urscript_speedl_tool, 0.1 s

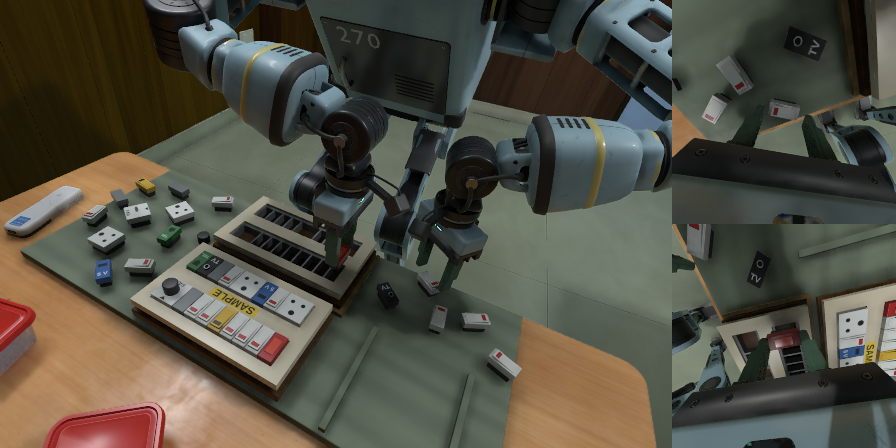R 44 411 450, 0 100 0, -47 0 -88, 42. L 213 455 457, 0 100 0, -43 0 90, 54. Base. Camera 519, 6 62 78, 100 -9 0

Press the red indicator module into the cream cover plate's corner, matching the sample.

speedl(in_tool([0.000, 0.000, 0.000, 0.00, 0.00, 0.00]), a=5) # right
rq_move(184) # right
speedl(in_tool([0.000, 0.000, 0.000, 0.00, 0.00, 0.00]), a=5) # left
rq_move(131) # left
set_base([0.000, 0.000, 0.00])
